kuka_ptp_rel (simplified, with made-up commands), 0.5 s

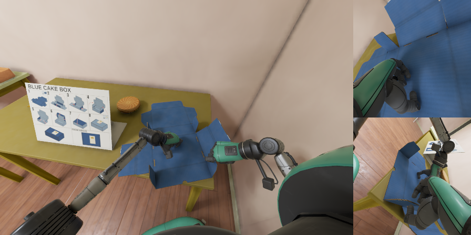R joints -32 21 24 133 65 -76 -74, 291 -268 83, 25 -3 -97, 38 92 7, 9, tips 18 29 107, 18 63 108, 7 44 74, -10 41 66, -21 39 59. L joints 38 5 -58 73 43 -54 -21, 446 -127 -4, 1 0 -100, -37 93 0, 19, tips 15 -22 105, 17 -70 105, 6 -44 73, -10 -41 65, -21 -39 59. Torso joints 313. Base. Head -18 42. Camera 104 -25 592, 67 -23 -70, -31 -95 2

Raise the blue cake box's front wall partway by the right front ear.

R: PTP_REL {A1 -0.35, A2 -0.34, A3 -0.68, A4 -1.20, A5 -0.34, A6 1.12, A7 -1.32}
R: GRIP(0.5)
R: SET_thumb({thumb_x -0.4, thumb_y 3.7, thumb_z 0.2})
R: SET_index({index_x 1.0, index_y -7.7, index_z 0.2})
L: GRIP(22.1)
